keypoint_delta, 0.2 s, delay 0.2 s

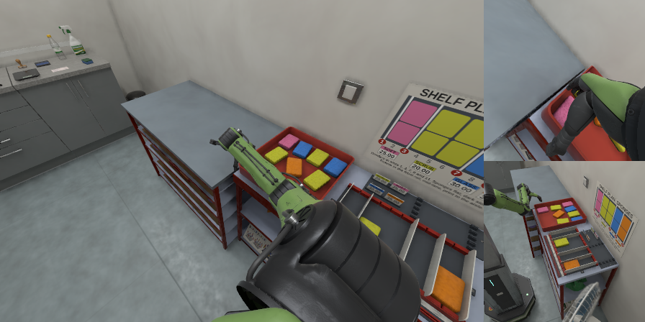R 3 623 611, 5 100 -5, 44 2 90, 96, tips 15 -20 118, 21 114 120, 4 115 121, -12 115 117. Base. Head -49 46. Camera 716, 0 72 70, 100 0 0

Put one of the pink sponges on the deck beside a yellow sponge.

R563500518480501513531497480t500503501i500498501m500499500r500499500
